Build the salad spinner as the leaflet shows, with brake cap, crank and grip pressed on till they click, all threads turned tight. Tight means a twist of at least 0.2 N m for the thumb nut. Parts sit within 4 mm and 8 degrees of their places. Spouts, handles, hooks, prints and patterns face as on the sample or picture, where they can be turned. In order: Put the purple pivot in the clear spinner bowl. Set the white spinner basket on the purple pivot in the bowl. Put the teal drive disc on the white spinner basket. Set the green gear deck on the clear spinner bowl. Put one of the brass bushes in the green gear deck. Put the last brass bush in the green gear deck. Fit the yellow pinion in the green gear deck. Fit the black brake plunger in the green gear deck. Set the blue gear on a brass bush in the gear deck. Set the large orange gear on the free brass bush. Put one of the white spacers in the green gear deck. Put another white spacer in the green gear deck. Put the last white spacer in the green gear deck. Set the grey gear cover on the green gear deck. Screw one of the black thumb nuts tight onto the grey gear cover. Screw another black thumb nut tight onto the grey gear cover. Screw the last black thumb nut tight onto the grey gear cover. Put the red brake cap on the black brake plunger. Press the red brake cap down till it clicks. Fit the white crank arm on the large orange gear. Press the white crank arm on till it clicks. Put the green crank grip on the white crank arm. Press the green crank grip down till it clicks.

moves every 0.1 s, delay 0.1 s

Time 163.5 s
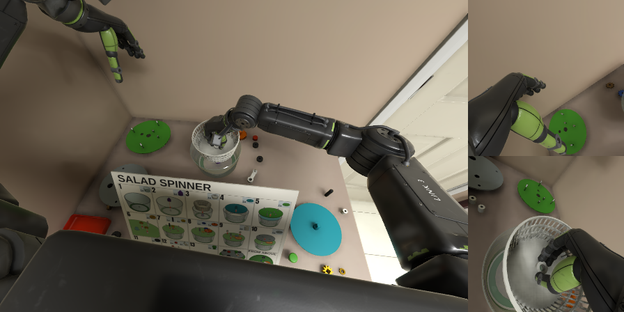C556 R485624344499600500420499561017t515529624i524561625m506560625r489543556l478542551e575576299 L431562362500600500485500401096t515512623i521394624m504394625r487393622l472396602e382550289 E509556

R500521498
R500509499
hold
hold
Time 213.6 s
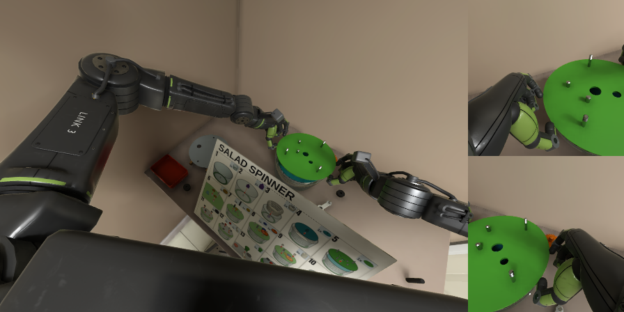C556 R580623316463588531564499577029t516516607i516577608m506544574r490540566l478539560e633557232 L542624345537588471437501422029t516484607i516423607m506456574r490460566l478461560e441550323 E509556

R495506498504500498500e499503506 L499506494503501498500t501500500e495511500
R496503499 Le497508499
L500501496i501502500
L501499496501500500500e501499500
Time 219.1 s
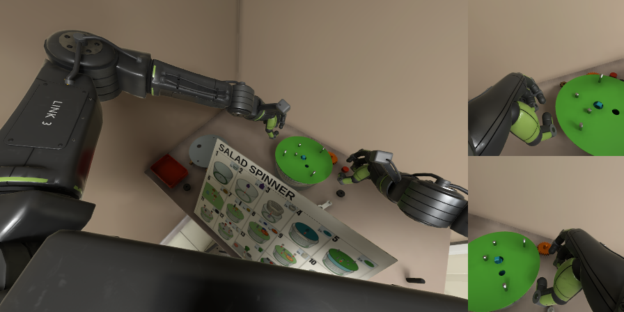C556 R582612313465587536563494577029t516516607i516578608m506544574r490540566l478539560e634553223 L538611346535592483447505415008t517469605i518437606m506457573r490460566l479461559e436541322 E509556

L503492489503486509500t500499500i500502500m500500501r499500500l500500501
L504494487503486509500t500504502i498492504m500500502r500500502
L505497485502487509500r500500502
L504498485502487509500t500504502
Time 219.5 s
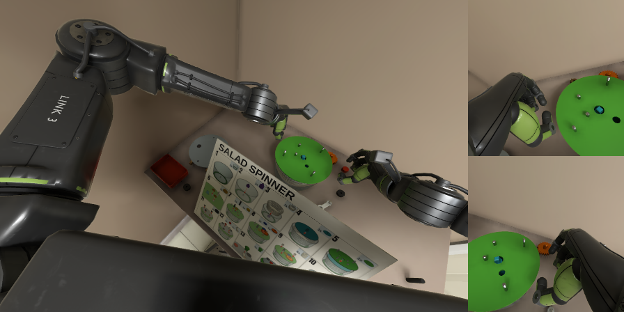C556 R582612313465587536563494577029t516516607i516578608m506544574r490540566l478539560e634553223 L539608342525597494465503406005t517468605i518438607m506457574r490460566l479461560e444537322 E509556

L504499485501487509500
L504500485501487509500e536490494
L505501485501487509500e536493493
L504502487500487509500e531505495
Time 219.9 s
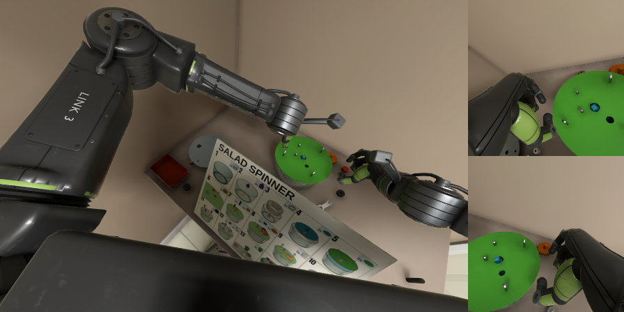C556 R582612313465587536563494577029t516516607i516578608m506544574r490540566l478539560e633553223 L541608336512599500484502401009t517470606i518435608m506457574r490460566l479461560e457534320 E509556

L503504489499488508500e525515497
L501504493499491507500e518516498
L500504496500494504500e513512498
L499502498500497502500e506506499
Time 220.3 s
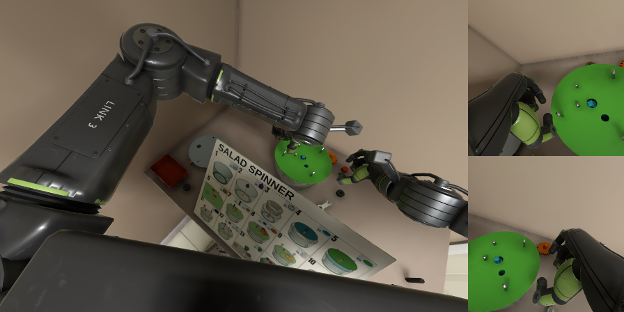C556 R582612313465587536563494577029t516516607i516578608m506544574r490540566l478539560e633553223 L542610333501600500499500400009t517470606i518435608m506457574r490460566l479461560e468538319 E509556

hold
hold
hold
L499503500
L499507500e501512501
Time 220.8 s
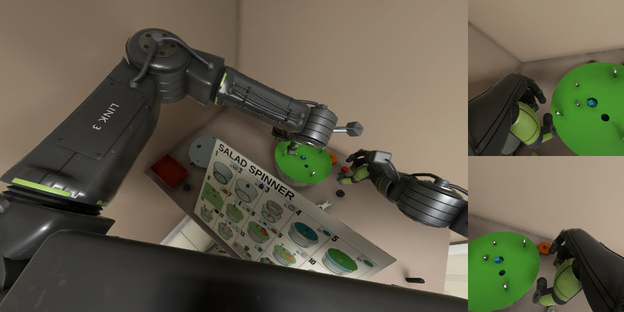C556 R582612313465587536563494577029t516516607i516578608m506544574r490540566l478539560e633553223 L542611332500600500501500400009t517470606i518435608m506457574r490460566l479461560e469539319 E509556

L498514500e498524503
L497518500e497529503
L498518501e498528501
L498516500e499526500
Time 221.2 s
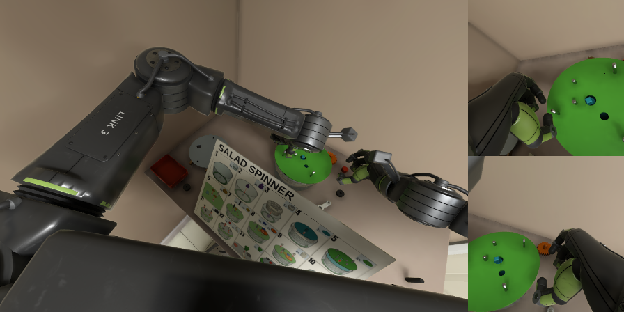C556 R582612313465587536563494577029t516516607i516578608m506544574r490540566l478539560e633553223 L542617333500600500501500400009t517470606i518435608m506457574r490460566l479461560e468548320 E509556

L498510499e498518500
L499505499e501512499
L499502499e501509499
Le502503499
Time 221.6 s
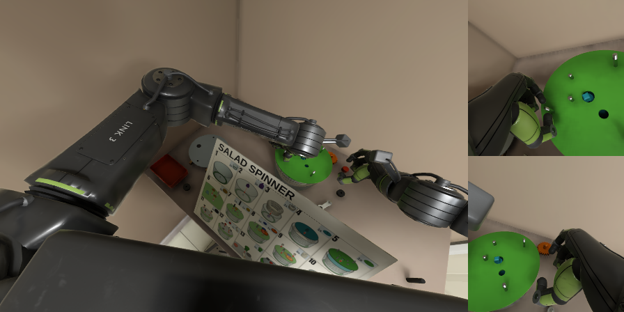C556 R582612313465587536563494577029t516516607i516578608m506544574r490540566l478539560e633553223 L541622333500600500501500400009t517470606i518435608m506457574r490460566l479461560e467555320 E509556

hold
hold
L499499499t500495500i501505500
hold
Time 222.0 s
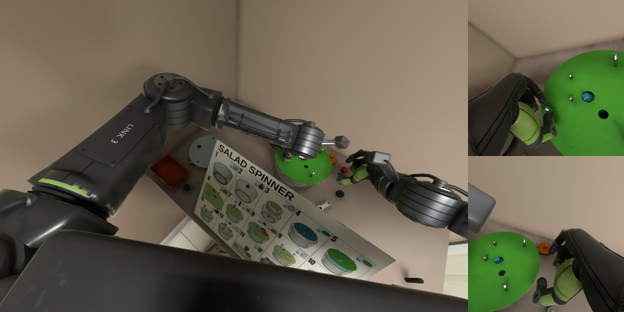C556 R582613313465587536563494577029t516516607i516578608m506544574r490540566l478539560e633553224 L542623333500600500501500400009t517470606i518435608m506457574r490460566l479461560e467557320 E509556

Li501505500
Li500505500
Lt500499500i500505500
Lt500498500i500505500
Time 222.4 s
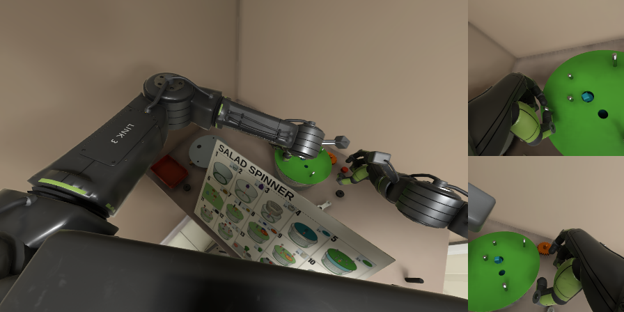C556 R582613313465587536563494577029t516516607i516578608m506544574r490540566l478539560e633553224 L542623333500600500501500400001t517465607i519442608m506457574r490460566l479461560e467557320 E509556

Lt500497500i501505500
Lt500497500i501504500
Lt500500499i500501499
Lt500498497i500503497m500500499r500500498l500500498
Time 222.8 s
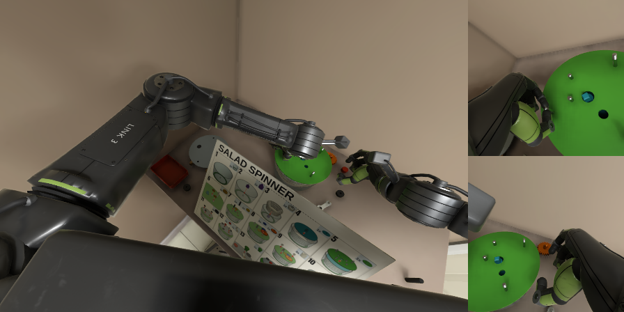C556 R582613313465587536563494577029t516516607i516578608m506544574r490540566l478539560e633553224 L542623333500600500501500400000t517464607i519446609m506457574r490460566l479461560e467557320 E509556

Lt501495496i501505496m500500497r500500497l501500497
Lr500500497
Lt501494498i501505498m500500497r500500497l501499497
Lm500500497r500500497
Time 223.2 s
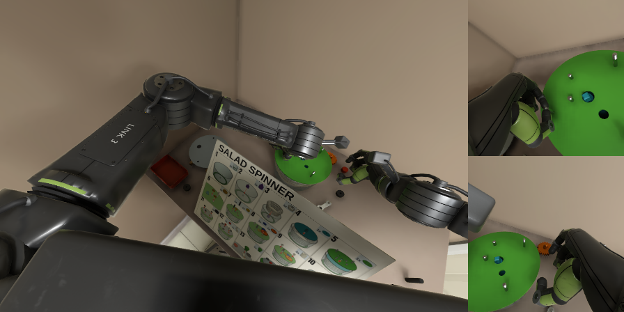C556 R582613313465587536563494577029t516516607i516578608m506544574r490540566l478539560e633553223 L541623333500600500501500400000t518463605i519447607m506456572r490460563l479461557e467557320 E509556

Li501506497m500500497r500500497l500500498
Lm500500497r500500497l500500498
hold
Lm500500497r500499497l500499498
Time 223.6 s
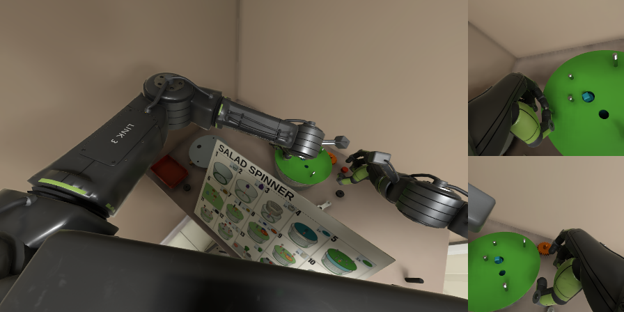C556 R582613313465587536563494577029t516516607i516578608m506544574r490540566l478539560e633553224 L542623333500600500501500400000t518463606i519447608m506456567r490460559l479460554e467557320 E509556

hold
L499498499m500500497l500499498
L499496499e499505500
Lm500499498r499499499l500499499e498508500
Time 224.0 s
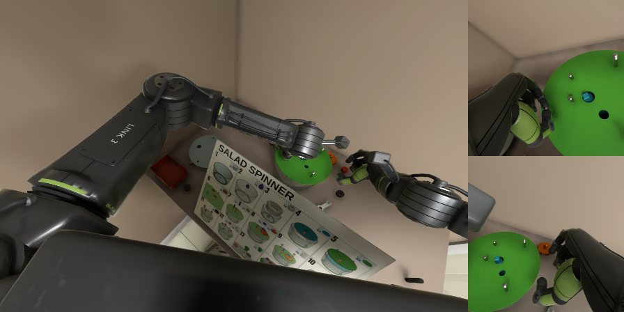C556 R582613313465587536563494577029t516516607i516578608m506544574r490540566l478539560e633553223 L542622333500600500501500400000t518463606i519447608m506456564r490459557l478459552e467557320 E509556

L498497498e499511499
L497497497e499509499
L497499498r500498499e500508499
L498502498e499509499
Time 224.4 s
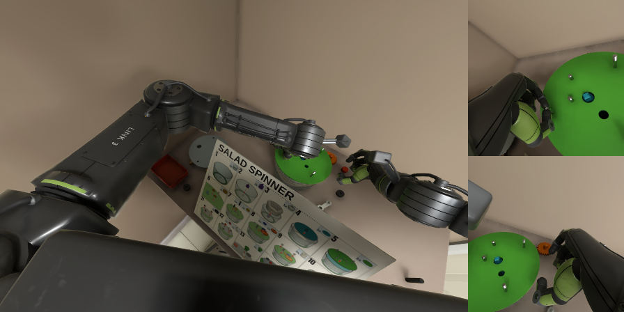C556 R582613313465587536563494577029t516516607i516578608m506544574r490540566l478539560e633553223 L541621332500600500501500400000t518463606i519447608m506455563r490458556l478458551e466560320 E509556

L498501499e499509499
L498502499e501511498
L499503499e500511498
L499502499e500509498
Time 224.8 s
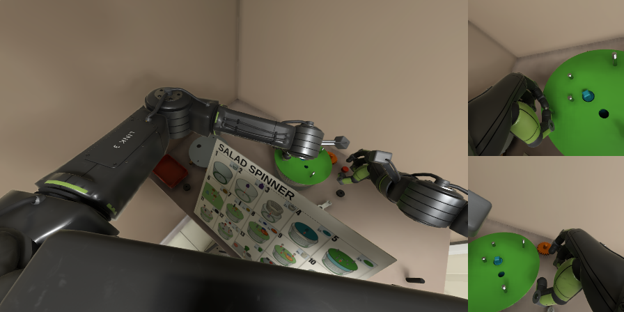C556 R582612313465587536563494577029t516516607i516578608m506544574r490540566l478539560e633553223 L541622332500600500501500400000t518463606i519447608m506455563r490457556l478458551e465564319 E509556

L499501499e500509498
hold
hold
hold
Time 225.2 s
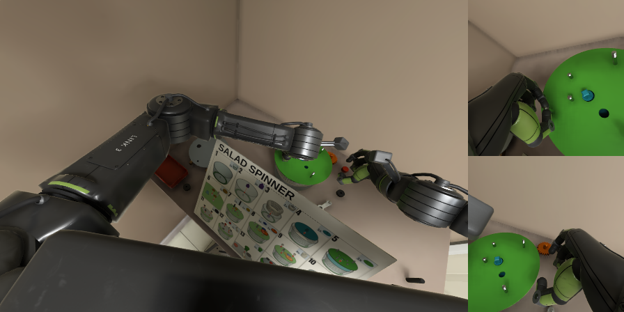C556 R582612313465587536563494577029t516516607i516578608m506544574r490540566l478539560e633553223 L541623332500600500501500400000t517463606i519447608m506455563r490457556l478458551e465568319 E509556

Lt500497499i500503499
Lt500501500i500501500
Lt500502500i500498500
L499500499t500504500i500496500
Lt500509500i499488500m500501503r500501502l500501501
Lt500508502i499490500m500501506r500504504l501503503
Lt500502500m500500506r500501505l501502505
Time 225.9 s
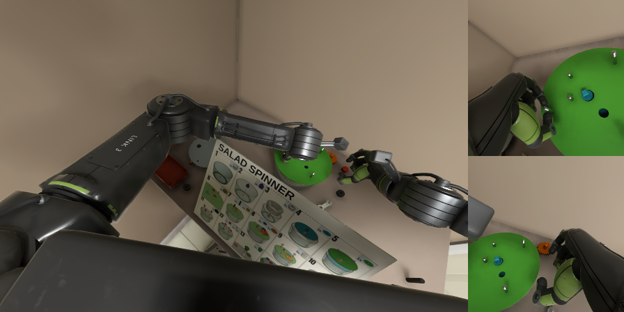C556 R582612313465587536563494577029t516516607i516578608m506544574r490540566l478539560e633553223 L541623332500600500501500400008t517471606i519439608m506456565r490458557l478459552e465568319 E509556

Li499499500m500500506r500501503
Lm500500505r500499504l500500502
Lm500500504r500499503l500500502
L498496500r500500503
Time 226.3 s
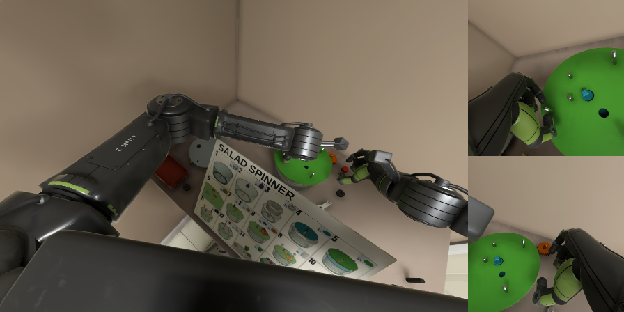C556 R582612313465587536563494577029t516516607i516578608m506544574r490540566l478539560e633553223 L541623332500600500501500400010t517471606i518436608m506456572r490459562l478461556e465568319 E509556

L498492500r500500502l501500502
L499486499m500500501
L499479498r500501501l500500502
L499478499r500501501
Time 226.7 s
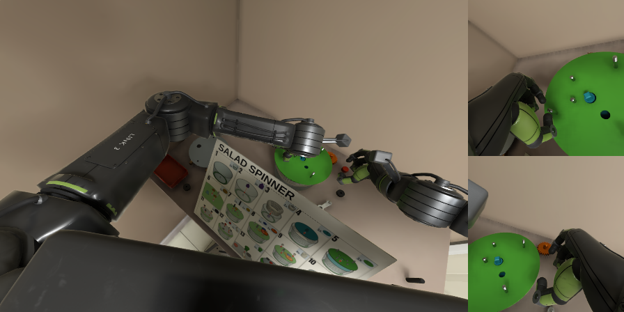C556 R582612313465587536563494577029t516516607i516578608m506544574r490540566l478539560e633553223 L541619332500600500501500400009t517470606i518435608m506456574r490459565l479461558e465566319 E509556

L499481500r500501501l500500501
L499488499
L499494499
hold
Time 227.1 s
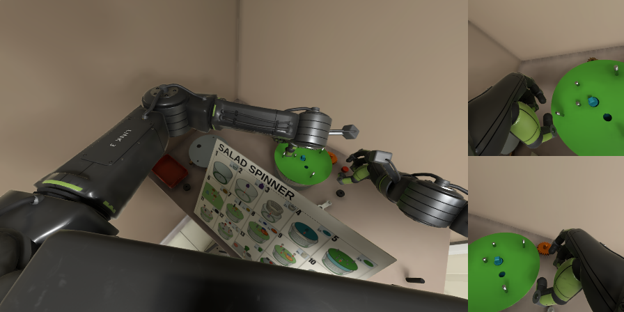C556 R582612313465587536563494577029t516516607i516578608m506544574r490540566l478539560e633553223 L541613332500600500501500400009t517470606i518435608m506456574r490460566l478461560e465563320 E509556

hold
R500496499500498500500t501512500i501488500 L495494503
R503493498500496499500 L491489510501501500500
R506491496499493498500i501490500 L484485521501503500500
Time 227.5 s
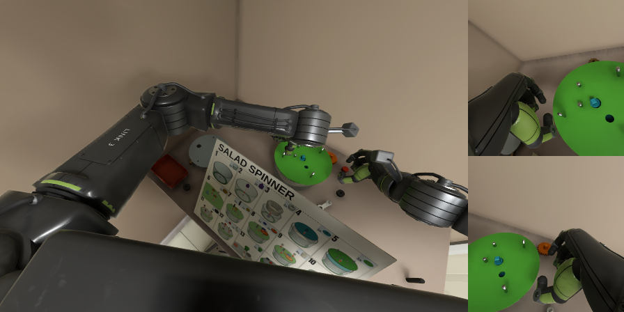C556 R582611313465587535562494578020t517522607i517571608m506544574r490540566l478539560e633553223 L540611333500600500500500400009t517470606i518435608m506456574r490460566l478461560e464562320 E509556

R509490495498490497500i500498500 L476485531500504500500e471486507
R511491494497488496500t500499498i501494497m500500499r500500499l500500499 L470488538500504500500
R512492493498488496500t500497500i500498500m500499500r499500500l501500500 L468493542500504500500
R513495492498488497500t500501500m500500501r500500501 L468497543500505499500
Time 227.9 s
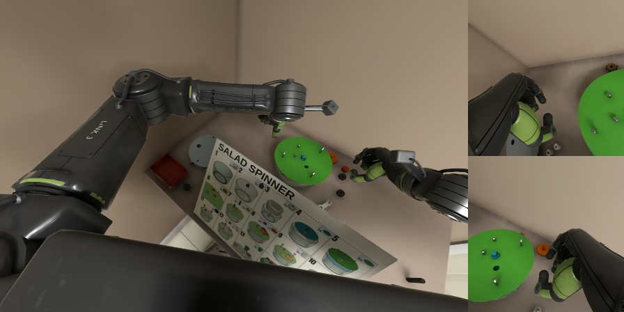C556 R587608310464590526549494587011t517528606i518563607m506544574r490540566l478539559e633550215 L530606348499600500495500400009t517470606i518436608m506456574r490460566l478461560e453557322 E509556

R513498491498488497500t500503499i500497499m500500501r501500500 L468501543500505500500
R513501491499489497500t501514495i502487494m500500498r500500497l500500498 L469505541500504500500
R512503491499489496500t500501500i500501500m500501500r500500499l499500500 L472508537500504500500e479501498
R510505490499489496500m500500501r500500501l500500501 L479508528501503500500
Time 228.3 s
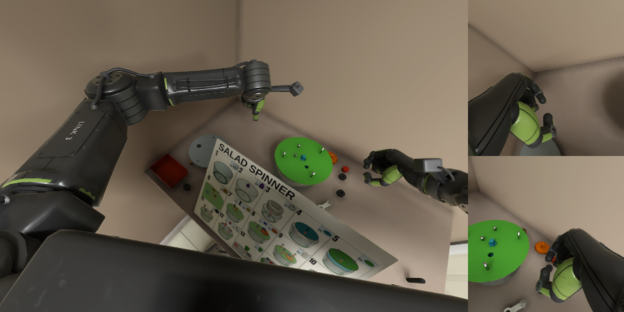C556 R593608307464592518534494594000t518535604i519556604m506543573r490540565l479539558e631548207 L517608366500600499488499401009t517470606i518435608m506456574r490460566l478461560e440558322 E509556

R509506490499489496500 L486506517501502500500
R508507489499489497500 L493503507
R507507489500489497500 L497500501
R506507489500489496500e499500494
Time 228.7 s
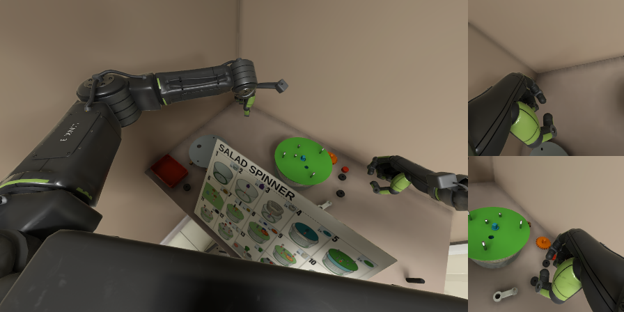C556 R597611302466593511517494598009t517530606i518564607m506543575r490540566l479539560e630545204 L513610373500600500485500401009t517470606i518435608m506456574r490460566l478461560e436559322 E509556

R505508488500489496500
R504508488500488496500
R502510486499488496500
R499510486500487495500
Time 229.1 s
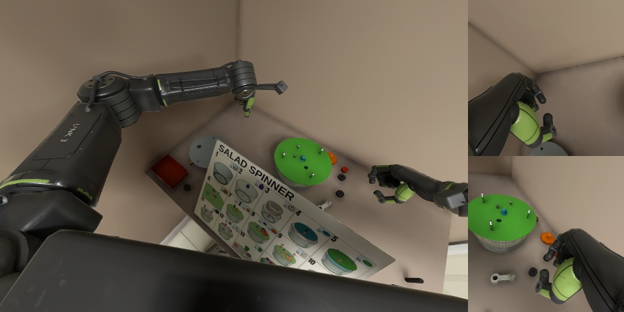C556 R600616297470595506500494600009t517530606i518564607m506543575r490540566l479539560e629545202 L513611373500600500485500401009t517470606i518435608m506456574r490460566l478461560e436559322 E509556

R497511484500486495500
R495512483501485495500
R492514482501484495500
R488514483501483494500
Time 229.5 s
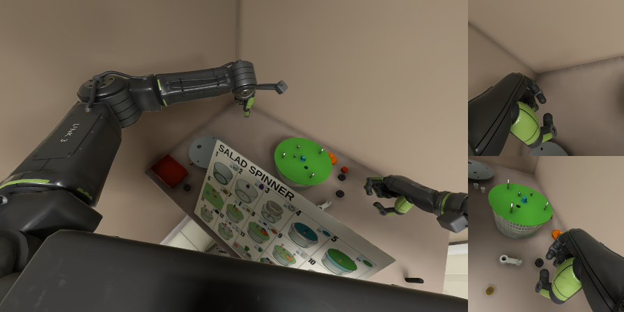C556 R599622290476597501479494598009t517530606i518564607m506543575r490540566l479539560e629545200 L513611373500600500485500401009t517470606i518435608m506456574r490460566l478461560e436559322 E509556

R486514483502483494500
R484514484502482494500
R483514485502482495500
R482515486503482495500
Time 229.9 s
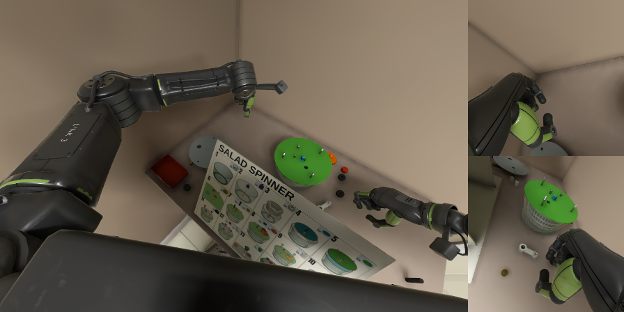C556 R593629284485599498454495589009t517530606i518564607m506543575r490540566l479539560e629545201 L513611373500600500485500401009t517470606i518435608m506456574r490460566l478461560e436559322 E509556

R483515487503483495500
R483516488503483495500
R484518489503483496500
R486520491504485497500
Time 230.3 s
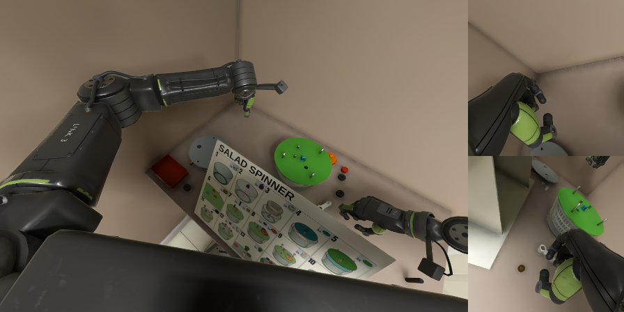C556 R587636278493600499432496574009t517530606i518564607m506543575r490540566l479539560e630547205 L513611373500600500485500401009t517470606i518435608m506456574r490460566l478461560e436559322 E509556

R490521493503487497500
R494518495502492498500
R496512498501496499500
R498505499
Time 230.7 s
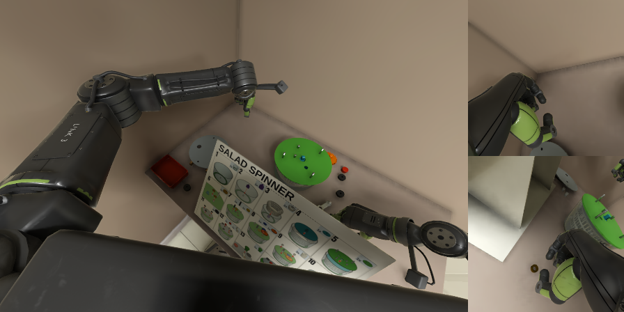C556 R583645276496600502421495562009t517530606i518564607m506543575r490540566l479539560e632550211 L513611373500600500485500401009t517470606i518435608m506456574r490460566l478461560e436559322 E509556

R499501499
hold
hold
R498504499
R497510500
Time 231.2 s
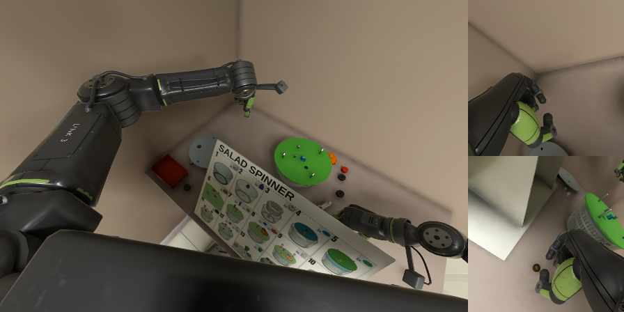C556 R583646276496600502421496561009t517530606i518564607m506543575r490540566l479539560e632550212 L513611373500600500485500401009t517470606i518435608m506456574r490460566l478461560e436559322 E509556

R497516500
R498518500
R498513499
R499506499
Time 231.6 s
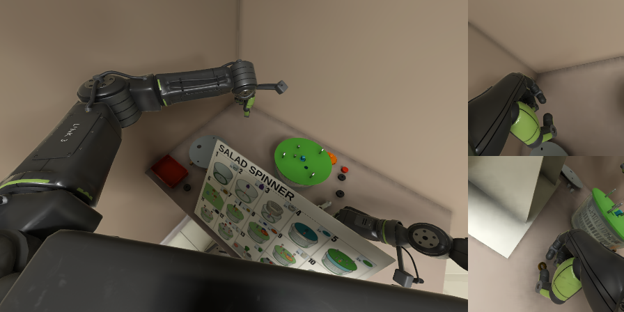C556 R583652276496600502421496561009t517530606i518564607m506543575r490540566l479539560e633553217 L513611373500600500485500401009t517470606i518435608m506456574r490460566l478461560e436559322 E509556

R499502499
hold
hold
Rt501499502 L499499500
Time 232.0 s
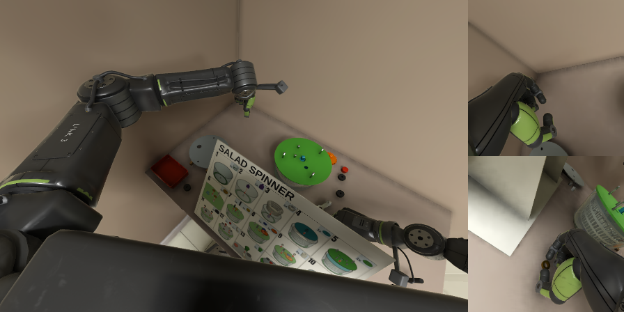C556 R583654276496600502421496561008t517530605i518564607m506543575r490540566l479539560e633554219 L513611373500600500485500401009t517470606i518435608m506456574r490460566l478461560e436559322 E509556

Rt500504502i500496501
Rt500504501
R498499500i500495500
Rt501502500i501495500
Rt500499500i500499499
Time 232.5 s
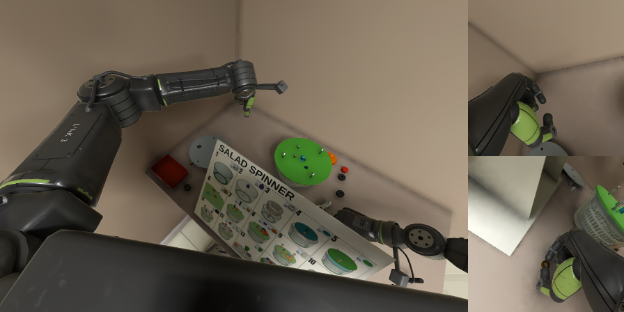C556 R583654276496600502421496561003t517533606i518561608m506543575r490540566l479539560e633554218 L513611373500600500485500401009t517470606i518435608m506456574r490460566l478461560e436559322 E509556

R499500499t501501499i501497498m500500498r500500498l500500498
Rm500500497r500500497l500500497
Rt500503499i500496499m500500497
Rt500503499i500496499m500500497r500500497l500500498
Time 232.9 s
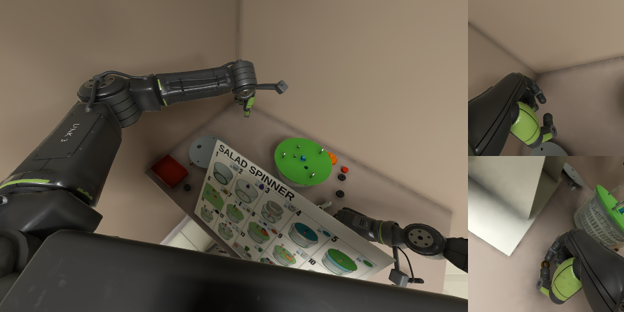C556 R583654276496600502421496561003t518533605i519559607m506543573r490540564l479539558e633554218 L513611373500600500485500401009t517470606i518435608m506456574r490460566l478461560e436559322 E509556

Rt500504499i500495498m500500497l501501498
Rt500505498i501494498m500500497r500500497l501501498
R499498499i501494497m500500497l500501498
R499496499t500506497i501493497m500500497r499501498l500500498
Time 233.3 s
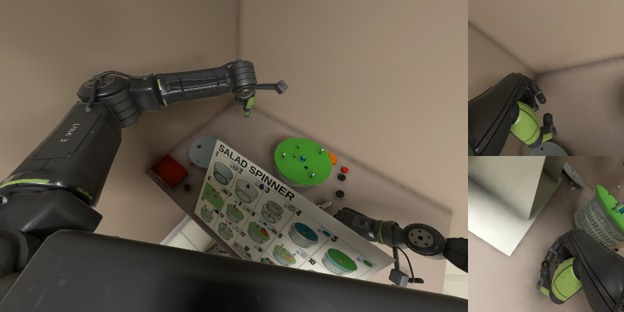C556 R583654276496600502421496561003t517534606i518559608m506543569r491540561l479540555e633554218 L513611373500600500485500401009t517470606i518435608m506456574r490460566l478461560e436559322 E509556

R498490499t501507497i502492496m500500497r499501498l500500498
R499483500
R500473502t501508496m500501498r500501498l500501498
R501465505e496491479
